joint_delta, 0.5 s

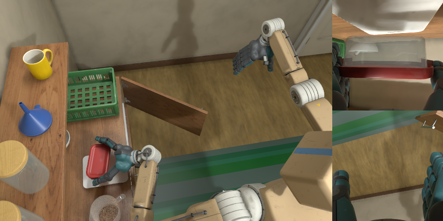R joints 90 14 25 17 -109 -64, 729 -158 1047, 3 -2 -100, 26 97 -1, 156, tips 0 -96 181, 43 93 184, 14 93 184, -14 93 184, -43 93 184. L joints -7 56 115 -10 -97 -2, 389 692 897, 20 88 -42, -98 22 -1, 156, tips 0 99 176, 43 -101 179, 14 -101 179, -14 -101 179, -43 -101 179. Torso joints 454. Camera -83 509 2039, 52 -13 -84, -18 -98 4

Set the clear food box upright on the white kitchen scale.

R500500501500499500500t500500500i500500500m500500500r500500500l500500500 L494482491482513498500t500483507i500510504m500510504r500510504l500510504
